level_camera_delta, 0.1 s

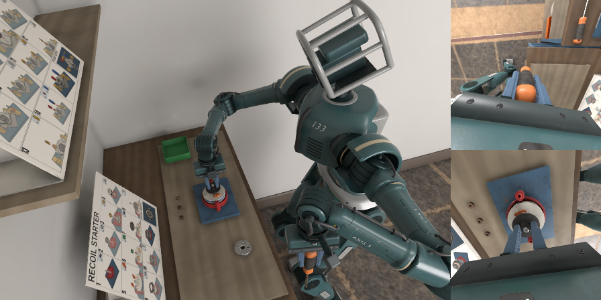R -139 925 835, 0 100 -1, 97 0 25, 21. L 133 747 408, 2 100 -3, -100 2 -4, 29. Base. Camera 1030, -6 67 74, 100 10 0

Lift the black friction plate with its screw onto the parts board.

R500497500500500500492 L500500500500500500472
